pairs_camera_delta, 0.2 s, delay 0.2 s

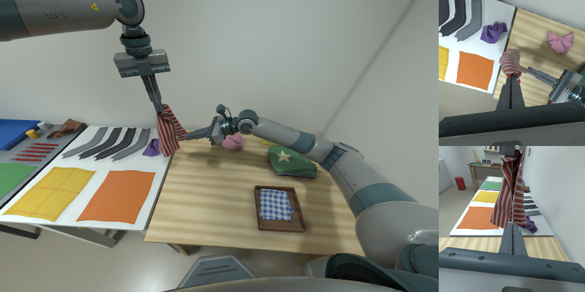R -131 -41 627, -89 17 42, 19 -69 70, 2. L -209 -133 507, 0 68 73, 93 -27 26, 2. Base. Camera 660, 0 -68 -73

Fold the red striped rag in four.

R: position x=+20 y=-2 z=-5 rotation rx=+0.2 ry=+3.4 rz=-4.8 grip=+1 | L: position x=+2 y=+9 z=+3 rotation rx=-0.1 ry=+11.1 rz=+11.5 grip=+1 | base forward=+0 left=+0 turn_left=+0.0
